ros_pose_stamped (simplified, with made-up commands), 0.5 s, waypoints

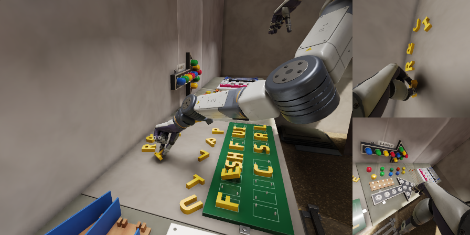R 517 58 461, 0 0 -100, 100 0 0, 96, tips 15 -12 123, 21 106 124, 4 106 125, -13 107 122, -28 104 102. L 307 678 38, -14 40 -91, -94 -33 0, 0, tips 14 -38 125, 15 -59 127, 6 -45 64, -10 -42 57, -22 -41 52. Base. Camera -345 784 413, 91 -22 -34, -25 -97 -3
right_pose: {position: {x: 0.5165, y: 0.0584, z: 0.4610}, orientation: {x: -0.707, y: -0.707, z: 0.000, w: 0.000}}
right_gripper: {position: 0.0960}
right_thumb: {thumb_x: 0.0149, thumb_y: -0.0120, thumb_z: 0.1231}
right_index: {index_x: 0.0211, index_y: 0.1056, index_z: 0.1242}
right_middle: {middle_x: 0.0039, middle_y: 0.1063, middle_z: 0.1253}
right_ring: {ring_x: -0.0126, ring_y: 0.1067, ring_z: 0.1216}
right_little: {little_x: -0.0281, little_y: 0.1044, little_z: 0.1022}
left_pose: {position: {x: 0.3075, y: 0.6781, z: 0.0383}, orientation: {x: -0.798, y: 0.563, z: 0.175, w: 0.126}}
left_gripper: {position: 0.0000}
left_thumb: {thumb_x: 0.0143, thumb_y: -0.0380, thumb_z: 0.1252}
left_index: {index_x: 0.0155, index_y: -0.0588, index_z: 0.1271}
left_middle: {middle_x: 0.0065, middle_y: -0.0447, middle_z: 0.0641}
left_ring: {ring_x: -0.0104, ring_y: -0.0424, ring_z: 0.0571}
left_little: {little_x: -0.0219, little_y: -0.0414, little_z: 0.0518}
base: {forward: 0.0000, left: 0.0000, turn_left: 0.000}

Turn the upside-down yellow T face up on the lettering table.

right_pose: {position: {x: 0.5165, y: 0.0593, z: 0.4607}, orientation: {x: -0.707, y: -0.707, z: 0.000, w: 0.000}}
left_pose: {position: {x: 0.2927, y: 0.6732, z: 0.0400}, orientation: {x: -0.936, y: 0.351, z: -0.039, w: -0.013}}
left_gripper: {position: 0.0003}
left_thumb: {thumb_x: 0.0162, thumb_y: -0.0499, thumb_z: 0.1220}
left_index: {index_x: 0.0173, index_y: -0.0466, index_z: 0.1234}
left_middle: {middle_x: 0.0064, middle_y: -0.0437, middle_z: 0.0640}
left_ring: {ring_x: -0.0106, ring_y: -0.0428, ring_z: 0.0571}
left_little: {little_x: -0.0210, little_y: -0.0406, little_z: 0.0524}
